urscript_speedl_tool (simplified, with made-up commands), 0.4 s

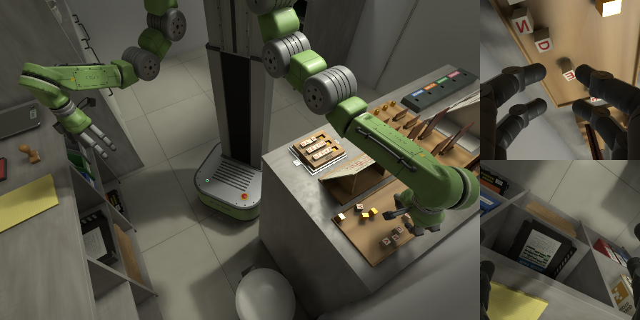R -521 618 540, 0 100 0, 89 0 -45, 126, tips 18 -74 147, 18 74 147, -18 74 147, -18 -74 147. L 439 642 278, 32 93 18, -21 -12 97, 24, tips 18 20 146, 18 -20 147, -18 -20 147, -18 20 147. Base. Camera 736, -3 80 60, 100 4 0

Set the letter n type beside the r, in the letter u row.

right: speedl(in_tool([0.000, 0.000, 0.000, 0.00, 0.00, 0.00]), a=5)
right: rq_move(0)
right: set_thumb([0.000, 0.000, 0.000])
right: set_index([0.000, 0.000, 0.000])
right: set_middle([0.000, 0.000, 0.000])
right: set_ring([0.000, 0.000, 0.000])
left: speedl(in_tool([0.060, -0.064, 0.045, 0.00, -0.20, -0.58]), a=5)
left: rq_move(205)
left: set_thumb([0.000, 0.000, 0.000])
left: set_index([0.000, 0.000, 0.000])
left: set_middle([0.000, 0.000, 0.000])
left: set_ring([0.000, 0.000, 0.000])
set_base([0.000, 0.000, 0.000])
